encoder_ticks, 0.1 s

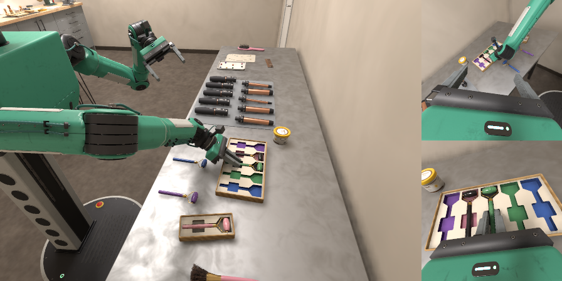R joints 91 3 -125 79 -143 64 114, 752 8 26, 79 -12 -60, -15 -99 0, 14. L joints 28 46 1 140 -107 83 -17, 487 227 302, 63 -59 -51, -78 -48 -40, 110. Torso joints 647. Camera 709 -615 630, -7 78 -63, 100 7 -2
3087,2085,629,2944,425,2781,3348,14,2368,2570,2063,3640,830,2997,1849,110,647

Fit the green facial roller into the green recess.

3088,2087,629,2946,426,2782,3347,0,2368,2570,2063,3640,830,2997,1849,110,647
